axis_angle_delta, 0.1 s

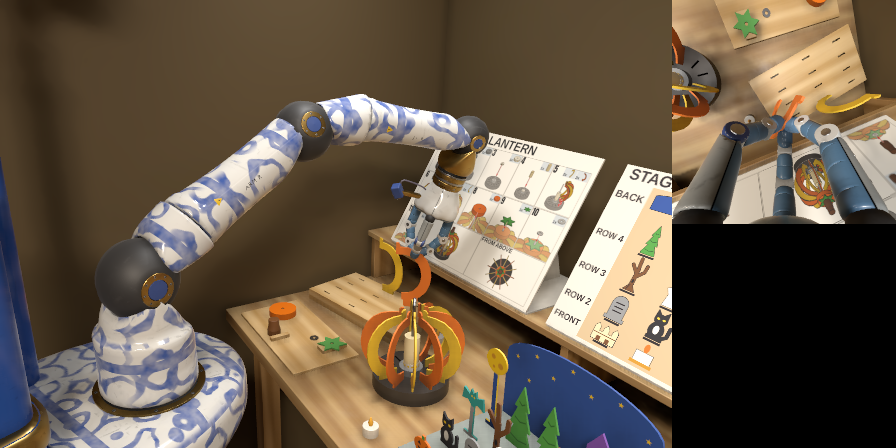R 611 -108 179, -12 31 -94, 93 36 0, 0, tips 0 -8 146, 4 4 146, -6 5 144. Base. Camera -342 -685 616, 73 60 -33, 64 -77 1

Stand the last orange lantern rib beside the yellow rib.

position: -3.0 -0.8 0.5; rotation: -0.02 0.03 1.00 21.0; gripper: 3.0; thumb: 0.0 2.5 -1.8; index: -2.7 -1.8 -2.7; middle: 2.8 -1.7 -2.5
base: 0.0 0.0 0.0
